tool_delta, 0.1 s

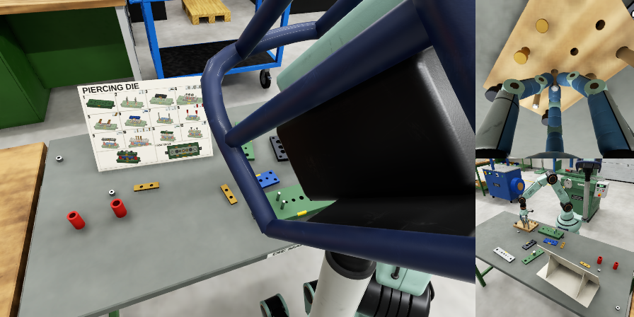R 502 699 634, 0 100 1, -50 -1 87, 7, tips 0 -11 147, 10 6 147, -10 6 147. Base. Camera 759, 2 73 69, 100 -3 0

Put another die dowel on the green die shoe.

R500500500500500500493t500507497i491495495m509495495
